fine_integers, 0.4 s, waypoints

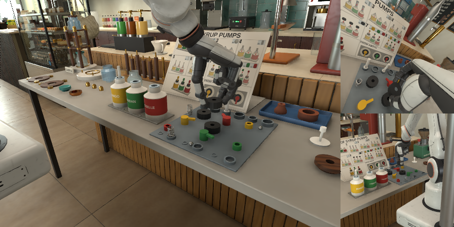R 593 -308 99, 0 -1 -100, 84 -54 1, 40, tips 21 35 176, 34 96 178, 8 98 177, -14 59 80, -31 59 73. Base. Camera 19 -576 338, 73 55 -41, 59 -81 -4
59266,-30804,9880,27483,14928,-41,4040,2095,3534,17634,3390,9623,17792,845,9786,17746,-1430,5884,8001,-3084,5912,7276,0,0,0

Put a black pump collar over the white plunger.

59258,-27220,11410,25615,18151,34,2552,2221,5065,17301,3293,8911,17649,821,9209,17558,-1444,5988,7929,-3037,5923,7190,3,1,1
